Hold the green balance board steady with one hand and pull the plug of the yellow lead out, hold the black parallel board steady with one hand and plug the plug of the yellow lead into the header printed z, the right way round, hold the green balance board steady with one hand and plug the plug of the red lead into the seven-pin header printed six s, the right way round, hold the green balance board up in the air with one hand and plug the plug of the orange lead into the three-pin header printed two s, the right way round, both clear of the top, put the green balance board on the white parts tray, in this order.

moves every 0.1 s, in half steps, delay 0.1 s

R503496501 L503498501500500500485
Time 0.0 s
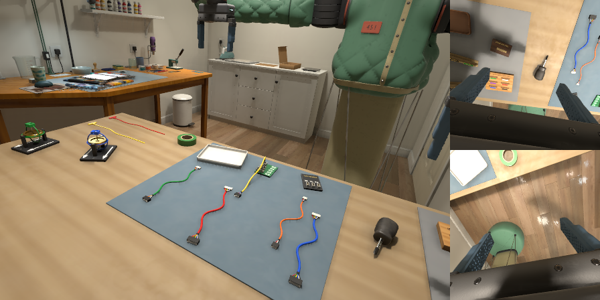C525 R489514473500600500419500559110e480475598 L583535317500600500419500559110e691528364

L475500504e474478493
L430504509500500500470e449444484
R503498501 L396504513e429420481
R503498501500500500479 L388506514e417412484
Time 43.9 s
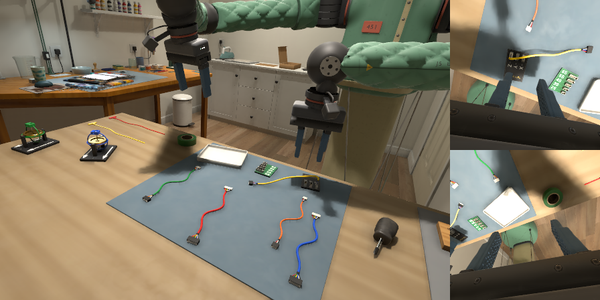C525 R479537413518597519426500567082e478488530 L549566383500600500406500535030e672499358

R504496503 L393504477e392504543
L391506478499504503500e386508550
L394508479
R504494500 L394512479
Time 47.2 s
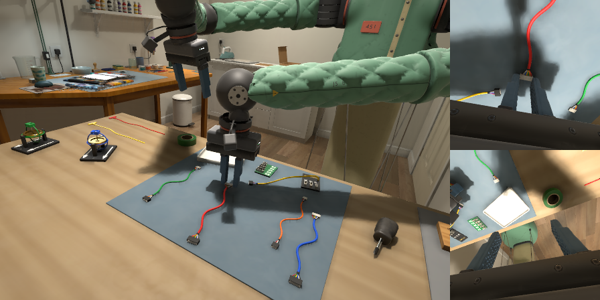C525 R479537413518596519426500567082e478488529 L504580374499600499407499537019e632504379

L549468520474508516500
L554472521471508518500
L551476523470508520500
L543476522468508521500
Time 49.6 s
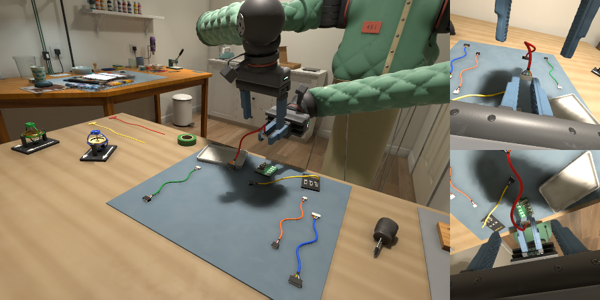C525 R522548389517597519426500567082e487497503 L525559392435526428426499567019e655496364

hold
R503498501
hold
hold
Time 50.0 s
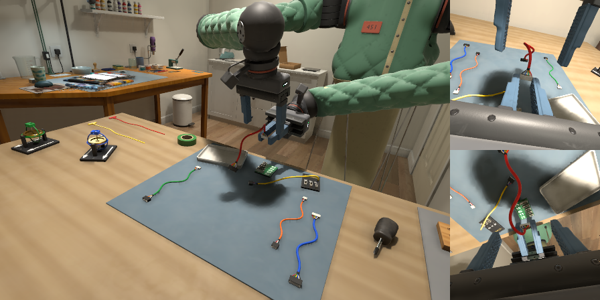C525 R523550390517597519426500567082e487498504 L525559392435526428426499567019e655496364

hold
hold
hold
hold
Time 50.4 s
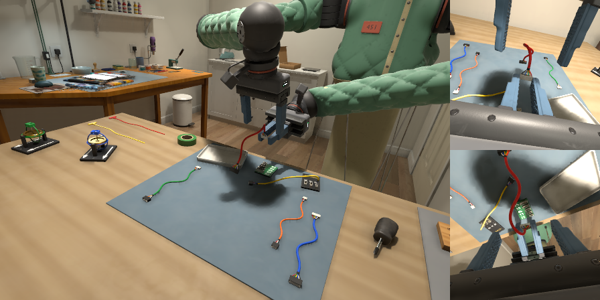C525 R523550390517597519426500567082e487498504 L525559392435526428426499567019e655496364

hold
hold
hold
hold
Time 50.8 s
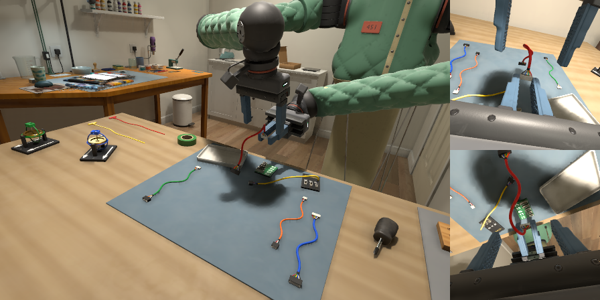C525 R523550390517597519426500567082e487498504 L525559392435526428426499567019e655496364

hold
hold
hold
hold
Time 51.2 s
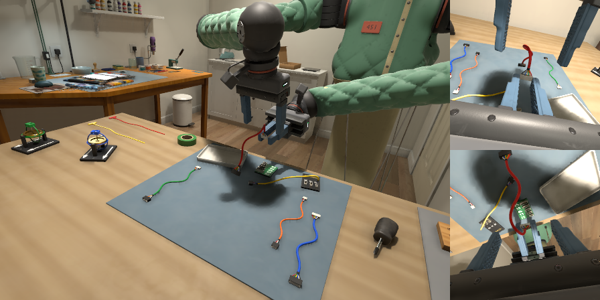C525 R523550390517597519426500567082e487498504 L525559392435526428426499567019e655496364

hold
hold
hold
hold
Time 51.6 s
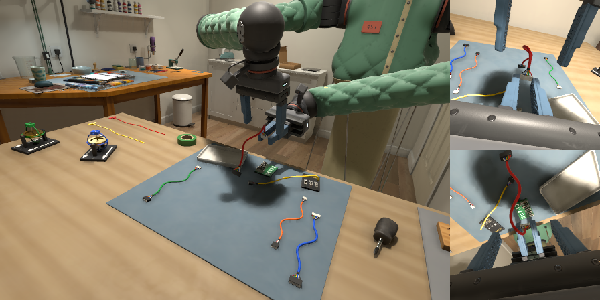C525 R523550390517597519426500567082e487498504 L525559392435526428426499567019e655496364

hold
hold
hold
hold
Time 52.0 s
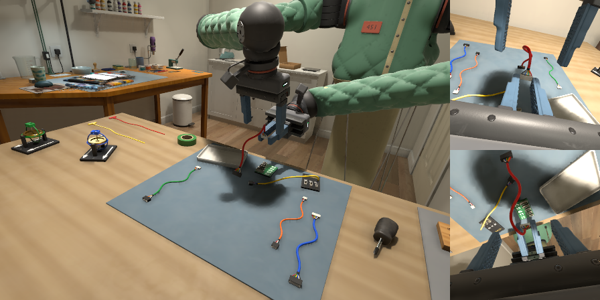C525 R523550390517597519426500567082e487498504 L525559392435526428426499567019e655496364

hold
hold
hold
hold
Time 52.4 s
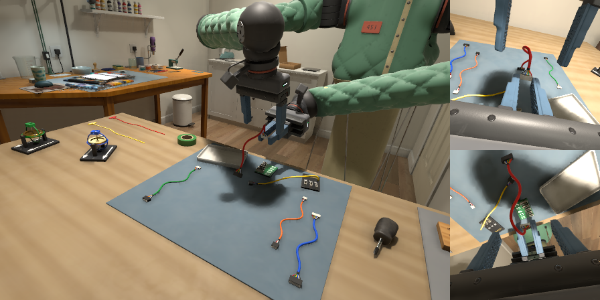C525 R523550390517597519426500567082e487498504 L525559392435526428426499567019e655496364

hold
hold
hold
hold
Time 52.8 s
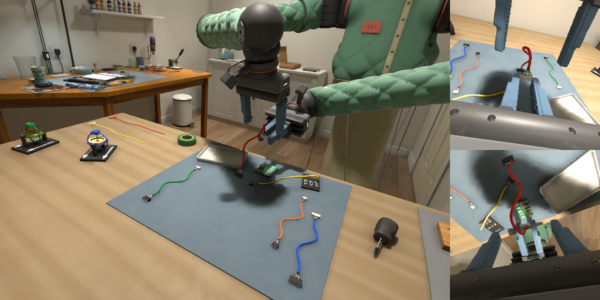C525 R523550390517597519426500567082e487498504 L525559392435526428426499567019e655496364

hold
hold
hold
hold
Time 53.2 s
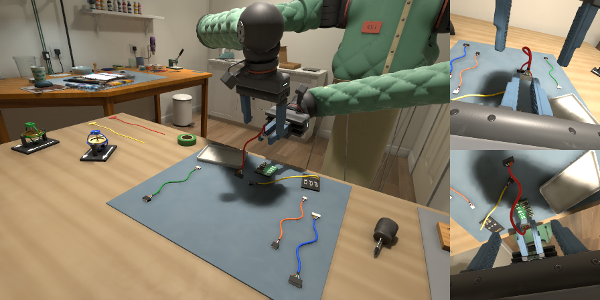C525 R523550390517597519426500567082e487498504 L525559392435526428426499567019e655496364

hold
hold
hold
hold
hold
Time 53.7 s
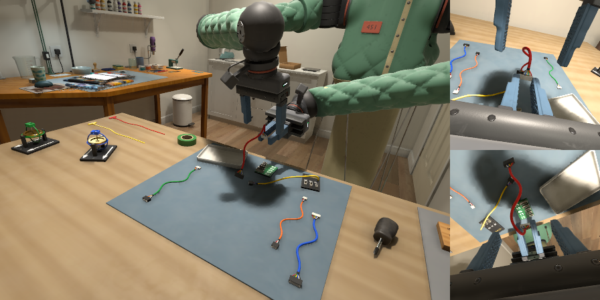C525 R523550390517597519426500567082e487498504 L525559392435526428426499567019e655496364

hold
hold
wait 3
R505504502501498502467
R506510503501498502460
